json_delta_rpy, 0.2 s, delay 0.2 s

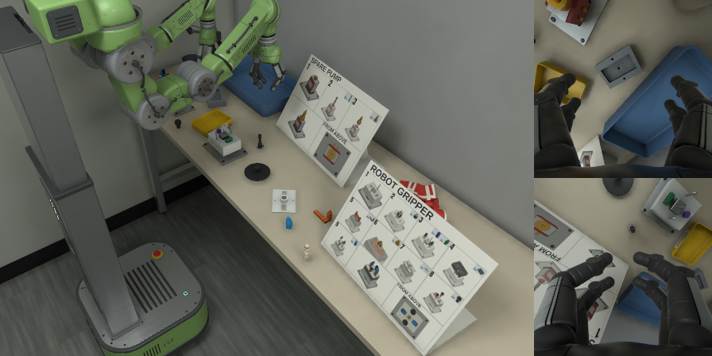R 573 -125 268, 2 -1 -100, -55 83 -2, 25, tips 18 -20 146, 18 21 146, -18 21 146, -18 -20 146. L 583 268 170, 0 0 -100, 82 57 0, 120, tips 18 68 147, 18 -68 147, -18 -68 147, -18 68 147. Base. Camera -256 -1252 1124, 43 60 -68, 81 -59 -1

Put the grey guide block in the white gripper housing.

{"right": {"position": {"x": 16.0, "y": -29.6, "z": 23.5}, "rotation": {"roll": 0.1, "pitch": 0.3, "yaw": -7.5}}, "left": {"position": {"x": -0.8, "y": -3.9, "z": -25.1}, "rotation": {"roll": 0.1, "pitch": 0.3, "yaw": 7.8}}}
